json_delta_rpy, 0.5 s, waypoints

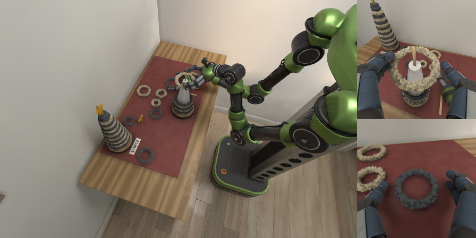R 709 -182 861, 88 -19 -44, -17 -98 10, 114, tips 0 -66 145, 12 65 146, -12 65 147. L 584 -5 1112, 86 28 -43, 27 -96 -9, 95, tips 0 57 146, 12 -50 148, -12 -59 147. Base. Camera 461 610 1771, 12 -49 -86, -96 -29 3

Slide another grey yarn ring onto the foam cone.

{"right": {"position": {"x": 4.5, "y": -0.3, "z": -14.3}, "grip": 0.68, "thumb": {"thumb_x": 0.0, "thumb_y": 12.2, "thumb_z": 0.1}, "index": {"index_x": 0.0, "index_y": -16.0, "index_z": 0.0}, "middle": {"middle_x": 0.0, "middle_y": -9.7, "middle_z": -0.8}}, "left": {"position": {"x": -0.5, "y": 0.7, "z": -123.9}, "rotation": {"roll": 0.0, "pitch": -0.1, "yaw": -0.1}, "grip": 0.63, "thumb": {"thumb_x": 0.0, "thumb_y": -7.3, "thumb_z": 1.1}, "index": {"index_x": 0.0, "index_y": -0.2, "index_z": 0.1}, "middle": {"middle_x": 0.0, "middle_y": 12.4, "middle_z": 1.1}}, "base": {"forward": 0.0, "left": -0.2, "turn_left": 0.0}}
